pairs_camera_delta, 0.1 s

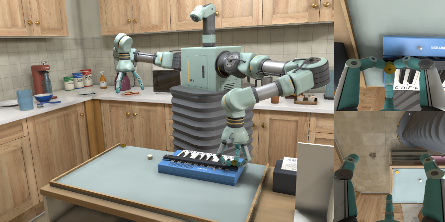R -211 -121 1524, 4 97 23, 55 17 -82, 142, tips 0 -82 147, 71 41 147, -71 41 147. L 245 196 1044, 4 97 23, -99 6 -8, 20, tips 0 19 132, 15 -8 132, -15 -10 132. Base. Camera 505, -4 -97 -23

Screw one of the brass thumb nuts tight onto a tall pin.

R: position x=+0 y=+0 z=+1 rotation rx=-0.1 ry=+0.0 rz=-0.1 | L: position x=-1 y=-1 z=+1 rotation rx=+1.6 ry=+35.4 rz=+8.5 grip=-15 thumb thumb_x=+0 thumb_y=-4 thumb_z=-2 index index_x=-4 index_y=+3 index_z=-3 middle middle_x=+6 middle_y=+4 middle_z=-4 | base forward=+0 left=+0 turn_left=+0.0
